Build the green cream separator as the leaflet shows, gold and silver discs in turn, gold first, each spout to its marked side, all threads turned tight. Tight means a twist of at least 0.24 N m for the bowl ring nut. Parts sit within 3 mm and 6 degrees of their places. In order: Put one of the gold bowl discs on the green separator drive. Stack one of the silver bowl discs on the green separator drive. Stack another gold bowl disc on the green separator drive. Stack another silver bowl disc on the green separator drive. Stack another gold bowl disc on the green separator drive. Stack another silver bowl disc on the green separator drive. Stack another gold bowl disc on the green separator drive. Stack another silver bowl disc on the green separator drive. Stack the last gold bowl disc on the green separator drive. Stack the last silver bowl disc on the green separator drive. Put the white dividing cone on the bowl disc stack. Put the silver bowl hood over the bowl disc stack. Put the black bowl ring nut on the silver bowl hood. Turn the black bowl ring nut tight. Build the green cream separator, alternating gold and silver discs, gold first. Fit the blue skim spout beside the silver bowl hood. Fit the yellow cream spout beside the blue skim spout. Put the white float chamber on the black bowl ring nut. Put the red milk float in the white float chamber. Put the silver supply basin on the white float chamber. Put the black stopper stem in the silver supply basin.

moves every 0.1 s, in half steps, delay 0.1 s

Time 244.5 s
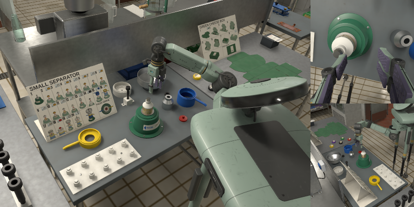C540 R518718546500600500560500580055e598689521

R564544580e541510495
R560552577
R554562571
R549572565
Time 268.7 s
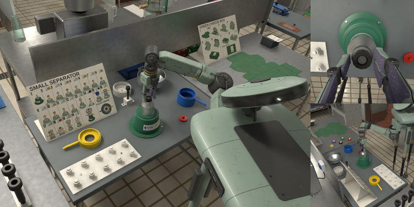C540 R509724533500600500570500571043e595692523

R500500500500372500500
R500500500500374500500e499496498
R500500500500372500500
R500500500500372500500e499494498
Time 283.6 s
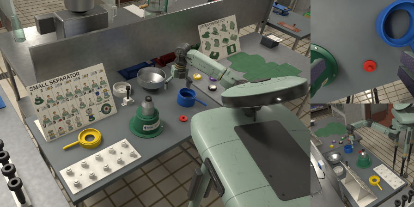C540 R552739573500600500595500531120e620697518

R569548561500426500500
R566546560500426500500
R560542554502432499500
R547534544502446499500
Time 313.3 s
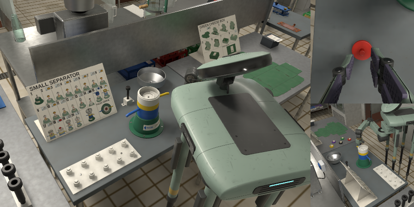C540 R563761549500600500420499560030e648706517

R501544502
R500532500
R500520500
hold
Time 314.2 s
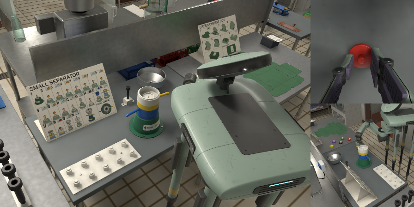C540 R563770550500600500420500560030e648710519

hold
hold
hold
hold
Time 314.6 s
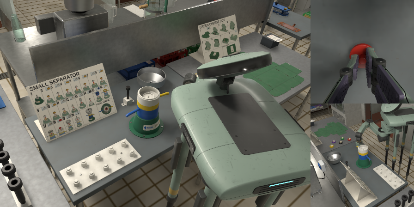C540 R563770550500600500420500560012e648710519

hold
hold
hold
R500472500
R500440500
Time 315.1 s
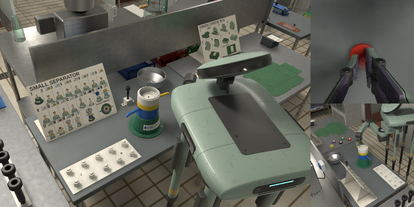C540 R563770550500600500420500560012e648710519

R497408499
R490392497
R478384494
R463390489
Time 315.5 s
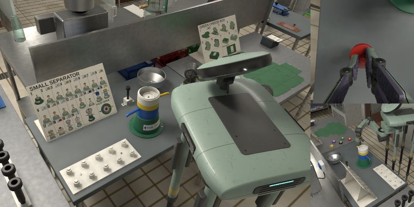C540 R562751549500600500420500561012e646702518

R447396484
R433402481
R427410479
R425412478
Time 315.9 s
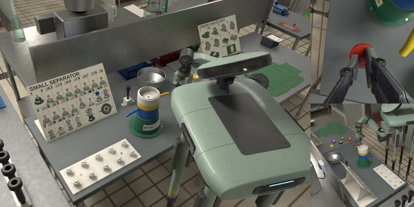C540 R551730546501600500420500560012e638689523

R422410477e429442538
R420412477e423456545
R418422476e415468552
R410432473e404474557
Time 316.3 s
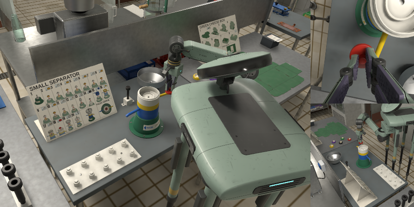C540 R535712541500600500420500560012e623677531

R400460470e396490564
R398488469e392504564
R413512476e409514553
R434518481e436510534
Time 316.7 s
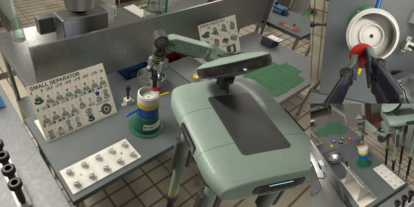C540 R516705535501600500420501560012e602674543

R464514490
hold
R498502501
hold
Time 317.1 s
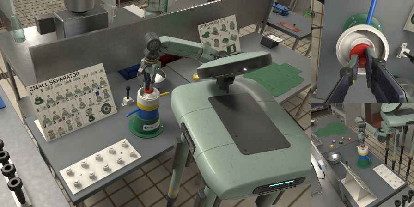C540 R509707533501600500420501560012e593675547

R500504500
R502518499
R502534499501500502500
R502544499
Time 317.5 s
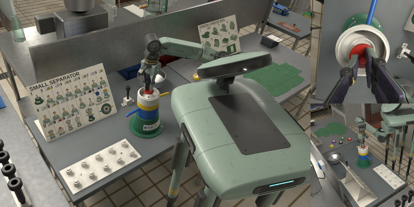C540 R509710533500600500420500560012e594676547

R500542500
R500528500
R501514502
hold
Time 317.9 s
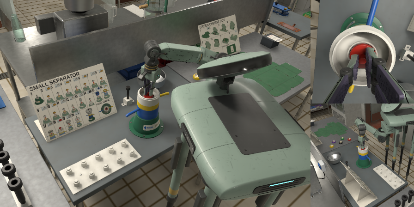C540 R509717533500600500420500560012e595679549

R500500500
hold
hold
R500500500500500500518
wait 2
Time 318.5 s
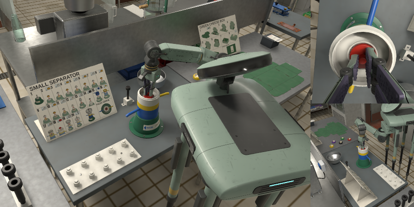C540 R509717533500600500420500560013e595679549

hold
hold
hold
R500488500500500500514
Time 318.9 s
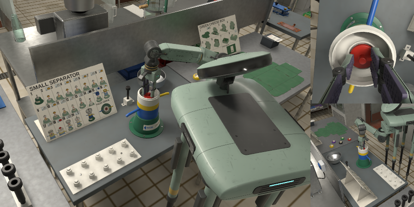C540 R509717533500600500420500560030e595679549

R501466502
R501452513
R503456529
R504474554
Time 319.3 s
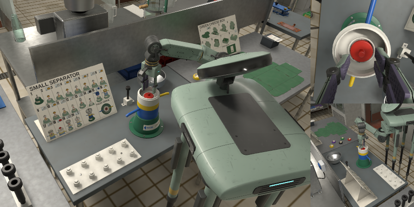C540 R510710534499600500420499560044e595677548

R506498581
R506518598
R507530605
R508538602
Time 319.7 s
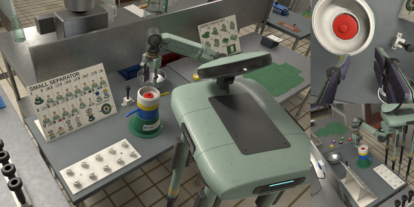C540 R510711551499600499420500561044e595681550

R508542602
R508546604
R506548603
R508550602
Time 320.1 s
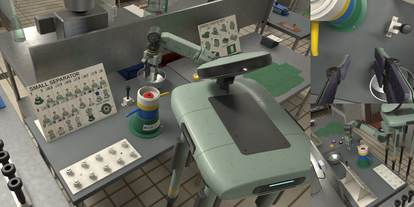C540 R512719572500600499420500560044e595688553

R506550598
R507550600
R505552601
R506552598
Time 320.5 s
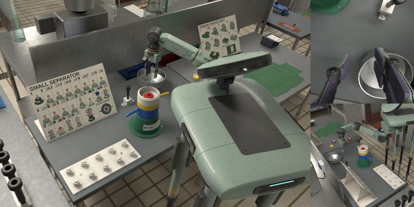C540 R513729593500600499420500561044e592695557

R507554600
R507554600
R504554599
R504548587
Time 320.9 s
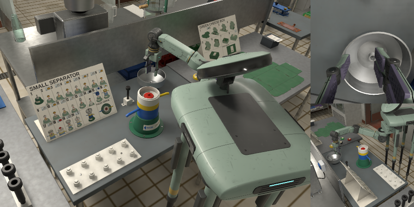C540 R514740613500600499420500560044e585700560

R504540569
R502524544
R500510522
hold
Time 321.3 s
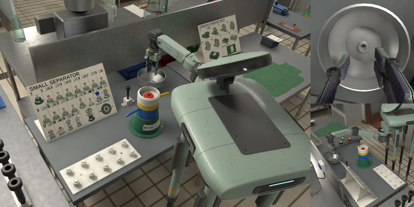C540 R515747625500600499420500560044e577704562

R501500502502502499500
hold
R500500500
hold
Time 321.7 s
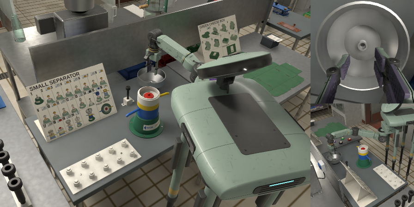C540 R515747625500600500421500561044e577704562

R498514501
R498540501
R498566501
R500584500500498500500
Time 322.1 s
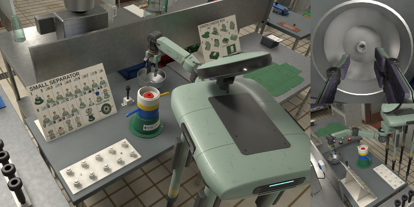C540 R515752625500600500421500561044e577706562

R500580500
R500566500
R500542500
R500522500
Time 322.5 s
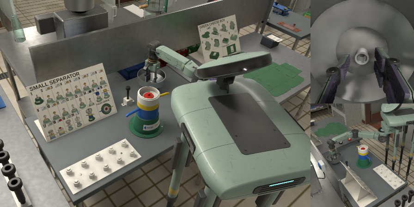C540 R515767625500600500420500560044e580713563

R500508500
hold
R500500500500500500472
hold
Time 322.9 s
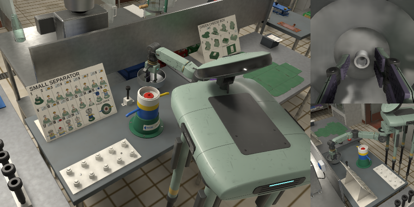C540 R515769625500600500420500560044e580715563

hold
hold
hold
hold
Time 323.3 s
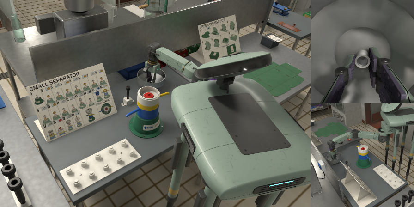C540 R515769625500600500420500560024e580715563

hold
hold
R500500500500500500490
hold
hold
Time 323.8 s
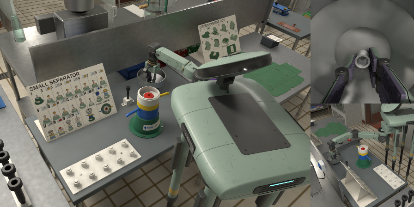C540 R515769625500600500420500561024e580715563

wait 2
R500474500
R499446496
R499414487
R499400475
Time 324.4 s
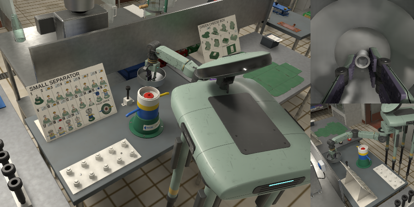C540 R515764625500600500420500561024e580713563

R497394460
R494398446
R494410436
R496418429498500501500
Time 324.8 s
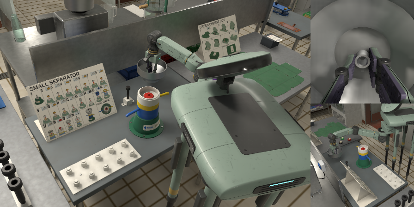C540 R514744618500600501420500561024e582702561

R495422422
R494426419
R492430413
R494434408
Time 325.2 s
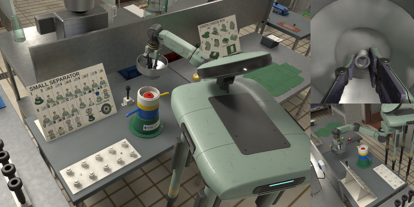C540 R513728603500600501420499561024e587694558

R493436406
R493440406
R493446404
R492452402
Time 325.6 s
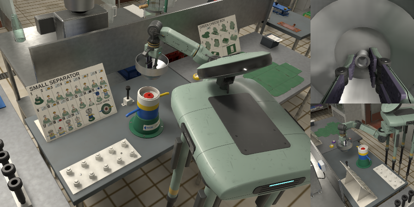C540 R512715584500600501420499561024e591687554

R492458398
R493464393
R493474393
R493482393
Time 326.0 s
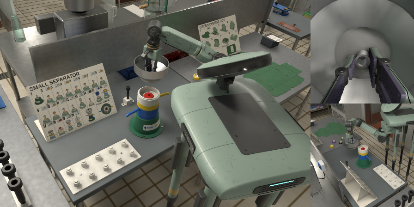C540 R511707563500600501420499561024e594681550

R491492390
R492502396
R492508413
R494508436
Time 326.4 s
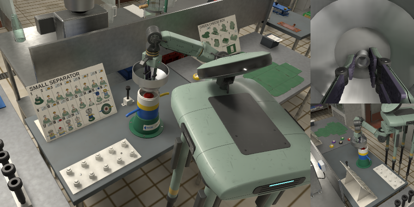C540 R510705541500600501420499561024e594676547

R497504465
R499502487
R499500498
hold
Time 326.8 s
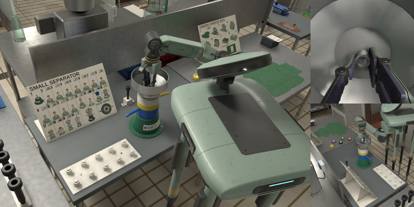C540 R509706533500600500420500560024e594675547

hold
R501502502
R501506502
R501512502
R500514500
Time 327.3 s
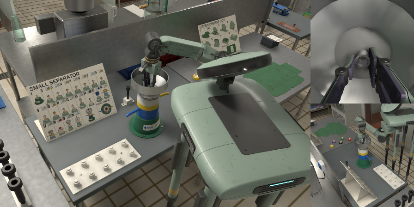C540 R509707533500600500420500560024e594675547

R500510500
R500504500
R500500500
hold
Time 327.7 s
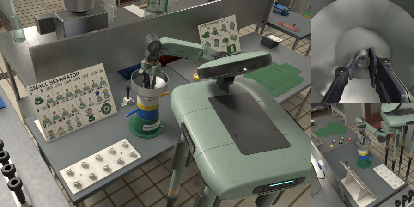C540 R509709533500600500420500561024e594676547

hold
hold
R500500500500500500520
hold
hold
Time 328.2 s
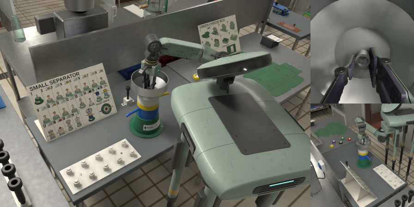C540 R509710533500600500420500561027e594676548

hold
hold
hold
R500488500498500501500
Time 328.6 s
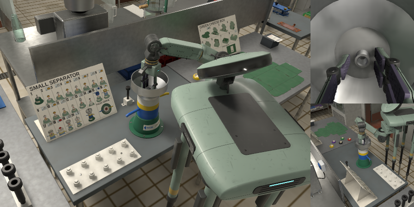C540 R509710533500600500420500561044e594676548

R499470498495500504500
R499450498484500513500
R499440496465500526500
R497436499449500539500
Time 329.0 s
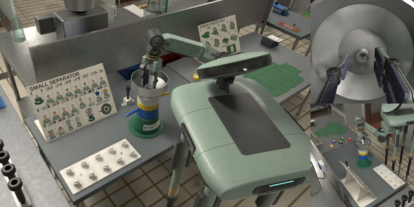C540 R509703532494600492420500561044e595677548

R493432503443500546500
R488438513446500543500
R482450524456500535500
R471466546468500523500e482538520
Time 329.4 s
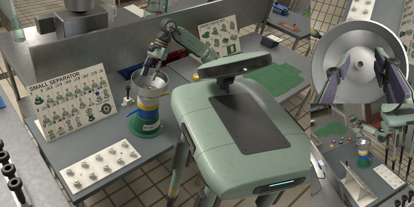C540 R508690534467584457420499561044e600691553

R459478570483500511500e457508517
R450490586
R446502592
R446516592
